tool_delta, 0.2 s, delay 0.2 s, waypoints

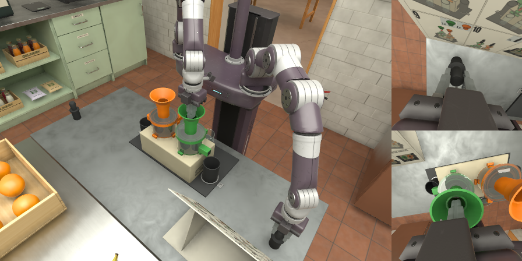R 10 606 735, 0 100 1, -78 -1 62, 0. L 324 813 377, 0 100 0, -78 0 63, 30. Base. Camera 903, 3 68 73, 100 -4 0

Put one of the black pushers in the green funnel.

R500502465500500501500 L498507455501500500490 B500500500
